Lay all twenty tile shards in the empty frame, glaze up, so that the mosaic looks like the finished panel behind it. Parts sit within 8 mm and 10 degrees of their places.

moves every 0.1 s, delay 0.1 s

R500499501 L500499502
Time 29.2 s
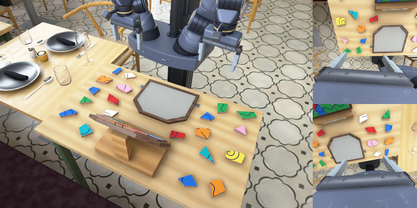C546 R465630455500600500417500556110e441566530 L547625412500600500417500556110e571558487

B501504501
B504515503
R500500501 B509530506
L502501498 B513544509
B515553512
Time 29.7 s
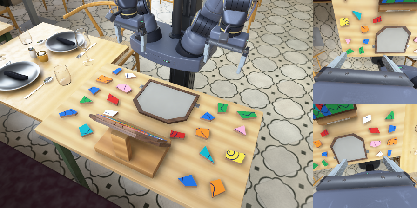C546 R471630448500600500417500555110e446566524 L554625407500600500417500555110e575558483

B516558513
B516557512
B514551511
B511541509
B508529506
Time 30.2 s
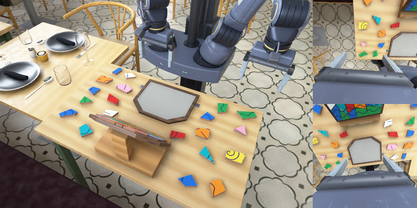C546 R496630424500600500414500552110e466566499 L580626386500600500414500551110e597558463

B503513503
hold
hold
hold
hold
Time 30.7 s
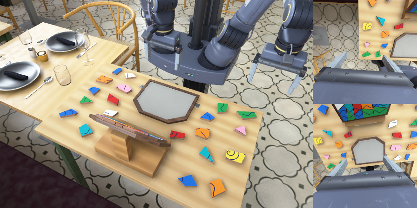C546 R500629420500600500414500551110e471566493 L584625383500600500414500551110e604558458

hold
hold
hold
R497502504500498500460 L497502502500499500460
R494505509500496500500 L494508502500499500460
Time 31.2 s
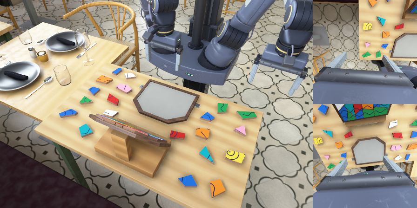C546 R500630420500600500414500551110e472566493 L584625382500600500414500551110e604558458

R486513519500490500500 L486519503500497500460
R477521531500484500500 L478531505500495500500
R469529540500478500500 L471541506500493500500
R466532545500476500500 L467546506499492500469
R465534547500475500500 L466549506499492500500
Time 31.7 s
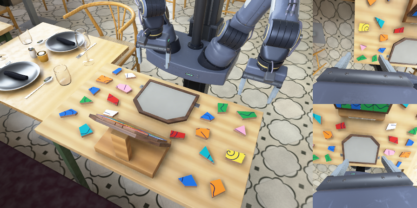C546 R490640434500600500404500526094e465563503 L574640384500600501410500543077e602559455

R464534549500474500500 L465550507500492500500
R463535548500473500500 L465550507500491500500
R463535548500473500500 L465551507499491500500
R463535548501473500500 L466551506499491500500
R465534548501474500500 L468550505500492501500
